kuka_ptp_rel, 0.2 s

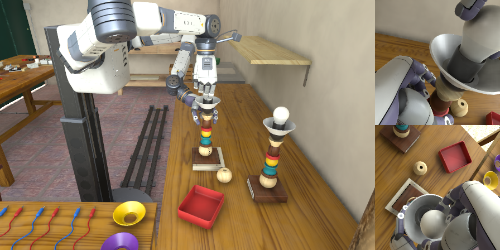R joints 120 39 -114 100 107 -88 134, 527 -166 304, -9 50 -86, 17 -85 -50, 32, tips 15 14 125, 15 79 125, 6 44 74, -10 41 66, -21 39 59. L joints 101 2 -127 107 13 -61 -172, 526 -159 179, 26 -78 -57, -95 -32 0, 32, tips 15 -14 124, 15 -79 125, 6 -44 74, -10 -40 66, -22 -39 60. Torso joints 743. Base. Camera 576 -1014 588, -13 89 -45, 99 15 1

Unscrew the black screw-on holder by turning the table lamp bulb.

R: PTP_REL {A1 0.90, A2 -0.55, A3 -0.98, A4 0.14, A5 2.26, A6 -0.39, A7 12.10}
R: GRIP(32.2)
L: PTP_REL {A1 0.13, A2 -0.01, A3 0.07, A4 0.05, A5 0.15, A6 0.01, A7 -0.06}
SET_torso({t1 -1.0})
